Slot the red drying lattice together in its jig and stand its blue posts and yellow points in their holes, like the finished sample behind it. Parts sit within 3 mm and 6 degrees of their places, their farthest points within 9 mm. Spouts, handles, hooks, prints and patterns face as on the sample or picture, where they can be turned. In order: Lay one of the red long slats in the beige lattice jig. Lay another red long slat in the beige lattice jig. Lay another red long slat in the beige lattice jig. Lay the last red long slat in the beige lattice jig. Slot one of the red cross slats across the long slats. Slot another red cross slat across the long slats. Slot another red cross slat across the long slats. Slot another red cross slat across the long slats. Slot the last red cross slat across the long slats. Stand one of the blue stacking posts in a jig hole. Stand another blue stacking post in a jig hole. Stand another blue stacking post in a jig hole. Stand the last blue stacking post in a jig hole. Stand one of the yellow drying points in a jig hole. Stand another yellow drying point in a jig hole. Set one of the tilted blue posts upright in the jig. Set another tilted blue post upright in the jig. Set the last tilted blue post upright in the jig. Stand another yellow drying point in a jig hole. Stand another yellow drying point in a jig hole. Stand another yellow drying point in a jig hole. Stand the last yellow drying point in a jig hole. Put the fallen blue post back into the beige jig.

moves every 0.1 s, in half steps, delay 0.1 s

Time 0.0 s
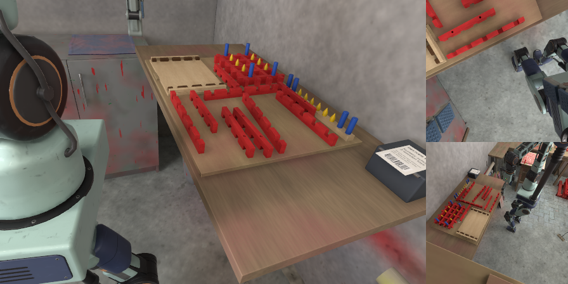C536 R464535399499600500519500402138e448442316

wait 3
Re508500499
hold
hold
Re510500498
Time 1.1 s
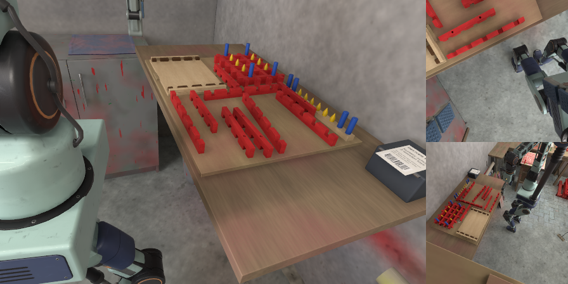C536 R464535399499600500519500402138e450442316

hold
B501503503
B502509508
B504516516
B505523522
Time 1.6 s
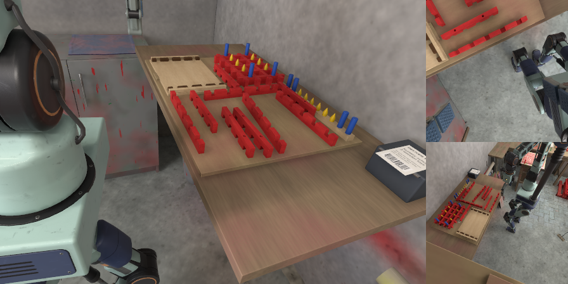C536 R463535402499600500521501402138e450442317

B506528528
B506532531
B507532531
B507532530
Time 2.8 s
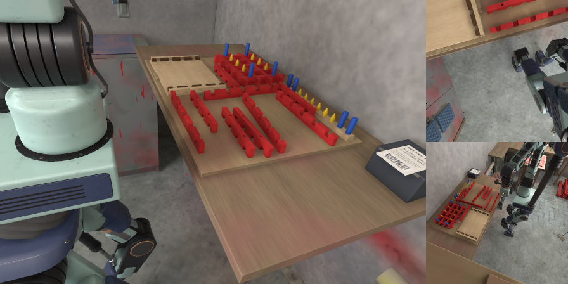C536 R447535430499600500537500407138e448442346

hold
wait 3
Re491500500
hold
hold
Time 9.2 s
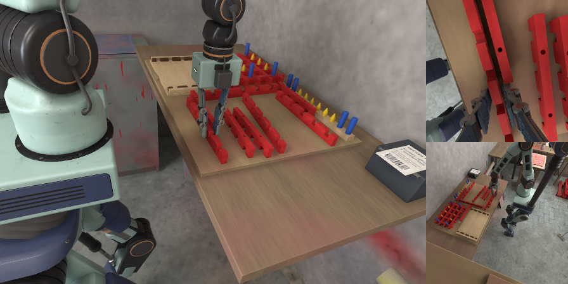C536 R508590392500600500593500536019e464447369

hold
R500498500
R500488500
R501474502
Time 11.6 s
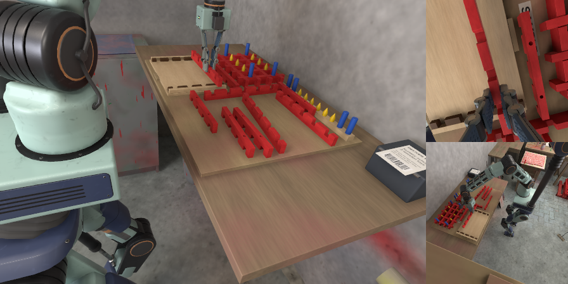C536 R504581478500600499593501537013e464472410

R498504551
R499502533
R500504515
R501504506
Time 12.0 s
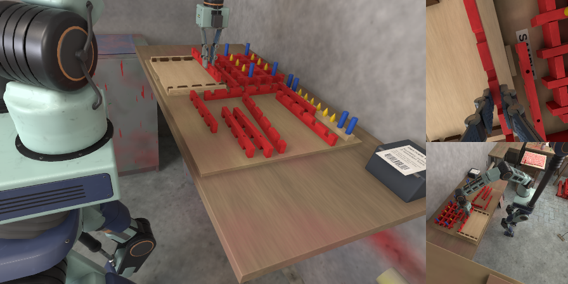C536 R504582488500600499593500537013e466480416

R500504500
hold
hold
hold
R501498502497500497500
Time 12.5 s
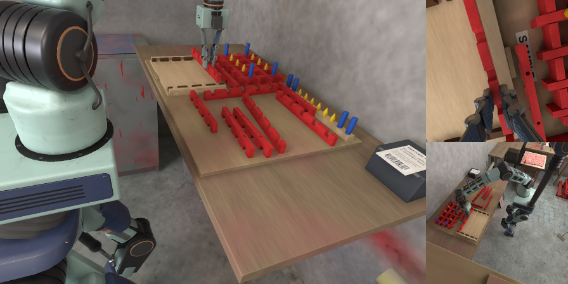C536 R504583488500600500593500537013e466480416

R502498504491500495500
R500504504
R499512503
R499510503
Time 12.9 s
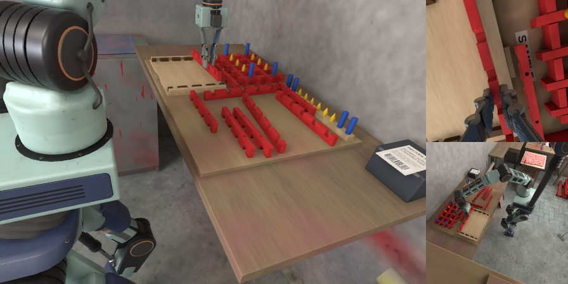C536 R504583489502600496593500537013e465483418

R498508505
R500510504503500501500
R500514500505500502500
R500516500505500502500
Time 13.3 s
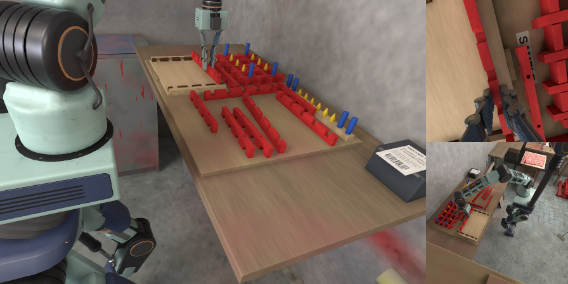C536 R504585489502600497593500537013e465484419

R499516498503500501500
R500510500
R500506500
hold
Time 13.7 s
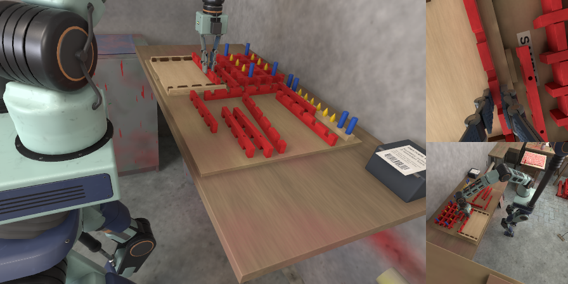C536 R504588489501600500593500537013e466483418

hold
R500506500500500500511
hold
hold
hold
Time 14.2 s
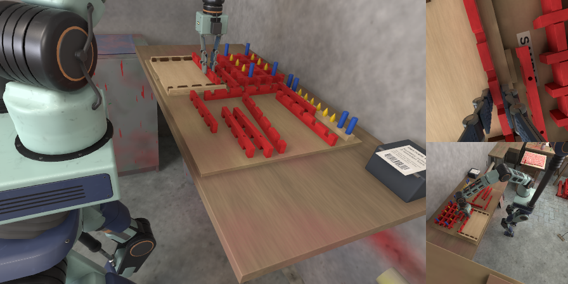C536 R504588489500600500593500537023e466483418

R499492498
R500476500
R502456499
R503438497e490478487
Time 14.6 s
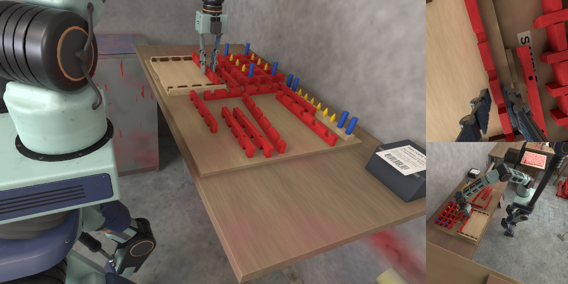C536 R504586489500600500593500537024e466482418

R514440477500502500500
R529464446
R544488422498504501500
R547500414498504501500
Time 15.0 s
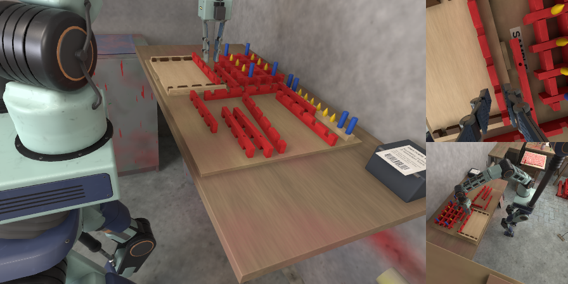C536 R507575484501600500593499536024e465475412

R546506416500504500500
R546510416500504500500
R547510414500504500500
R548510416498504501500e515480469
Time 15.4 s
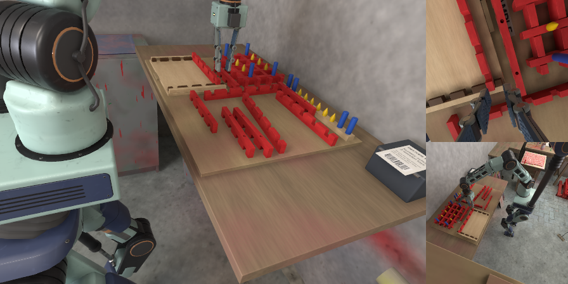C536 R517576465500600500594500533024e469467403

R546510416498504501500e514484472
R545510417500504500500e516484471
R546508416500504500500
R546508416498504501500
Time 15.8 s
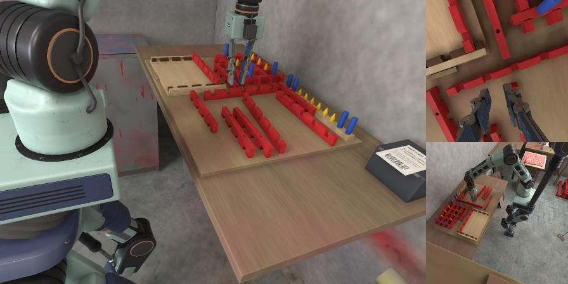C536 R528578447500600500595500530024e472463396

R546510416498504501500
R546510415500504500500
R544508420499504498500
R538508431499504498500
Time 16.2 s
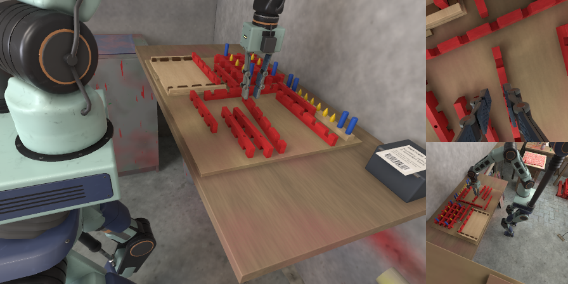C536 R538580428500600500596500527024e478460389

R530508448
R520504465
R511504480498502501500
R505506491
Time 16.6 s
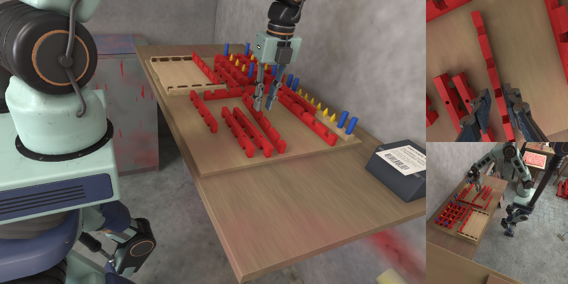C536 R545582417500600501597499526024e481459385

hold
hold
hold
R499506503500498500500
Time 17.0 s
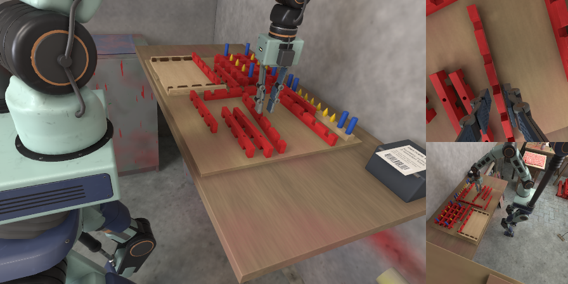C536 R545583415500600500597500525024e482460385

R497514503
R496524502
R498530501
R500528500e506512515
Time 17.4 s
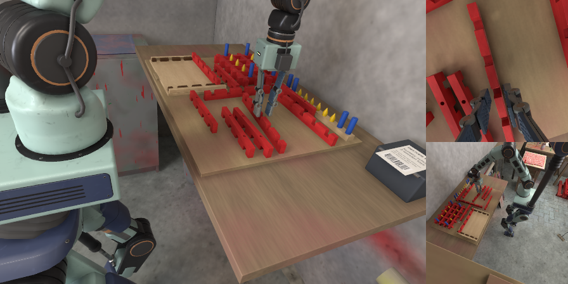C536 R545586416500600500597500526024e483461386

R500520500
hold
R500502500
R502500499500500500476
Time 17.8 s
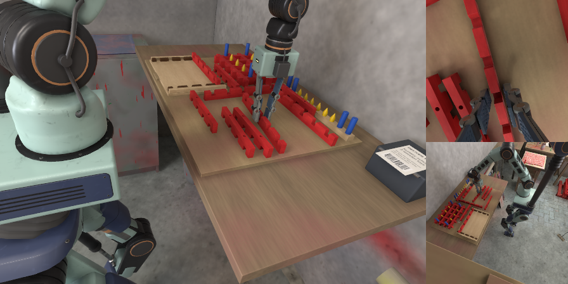C536 R545590416500600500597500526024e484463388

hold
R500500500
hold
R500498500
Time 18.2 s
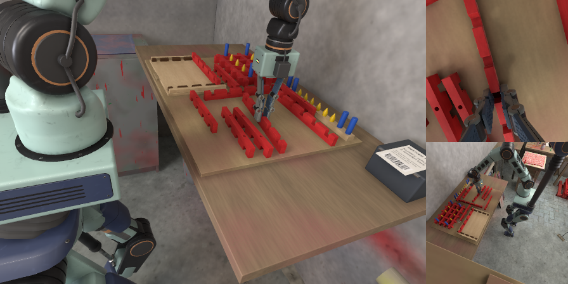C536 R545590416500600500597500526013e484463388

R500486500
R499472503
R489458516
R477450532500498500500
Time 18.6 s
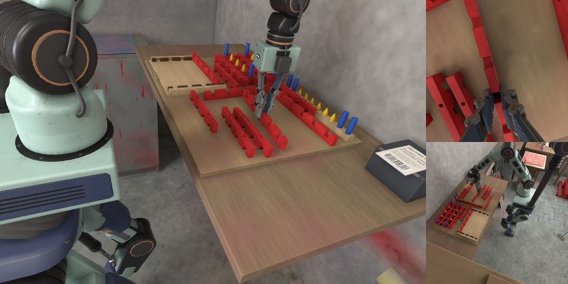C536 R545586416500600500597500526013e483462387

R459460557
R446476576500496500500
R439488586
R439494586500496500500
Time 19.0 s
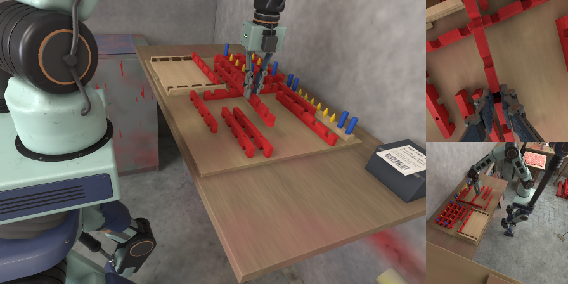C536 R535578430500600500596500528013e476459388

R439498586500496500500e470510535
R438500588500496500500
R437498586503496501500
R439498586503496501500
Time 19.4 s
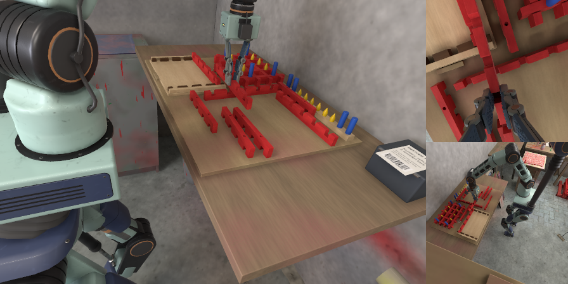C536 R521578448500600499595500530013e470461395

R439498586502496499500
R439498586500496500500
R438496588500496500500
R441498585502496499500e472530541
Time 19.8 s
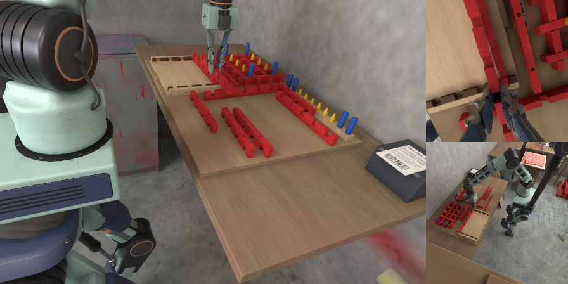C536 R508577467500600499594500533013e465465402

R439500586503496501500
R439502586
R446508576500496500500
R457514560
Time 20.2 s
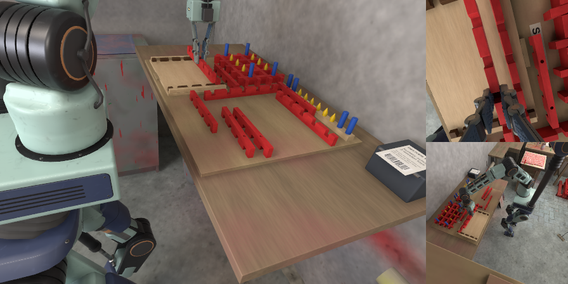C536 R495577485500600500593500536013e460473411

R473520538
R485520520
R494516507
R499508503
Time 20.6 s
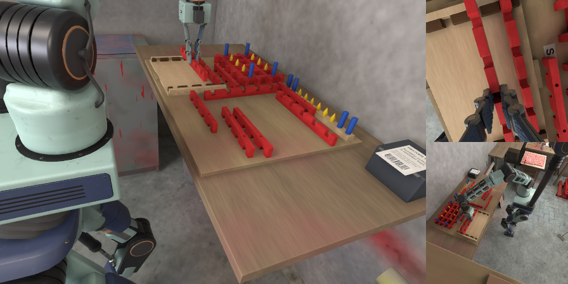C536 R489582493500600499593500537013e458479417

hold
hold
R502500499
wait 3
R499500498497498497500
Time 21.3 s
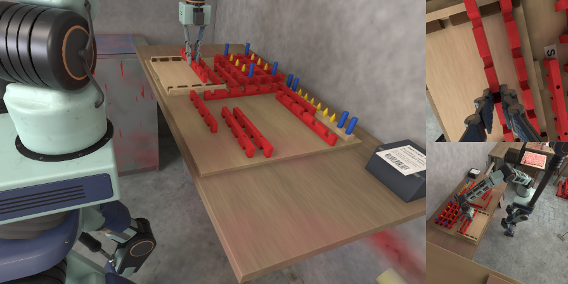C536 R489582493500600500593500537013e458480418

R499504498492498497500
R500510500
R500514500497500499500
R499510503
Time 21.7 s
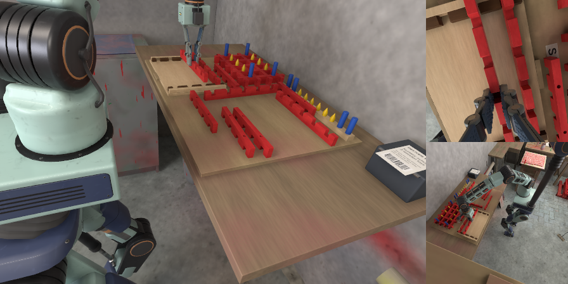C536 R489584492502600496593500537013e458482419

R496508506
R497510503503500501500
R498514501505500502500
R498516501505500502500
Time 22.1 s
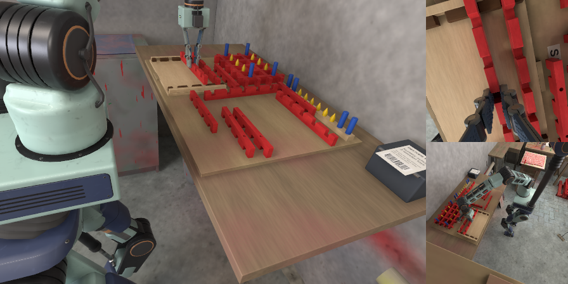C536 R489586493502600497593500537013e458483420

R500516500
hold
R500508500
hold
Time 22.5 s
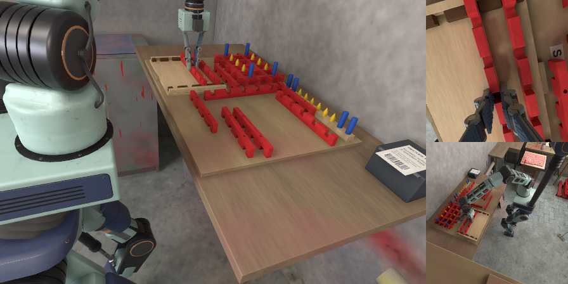C536 R489588493501600499593500537013e459482419

hold
R500508500500500500510
hold
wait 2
R500498500
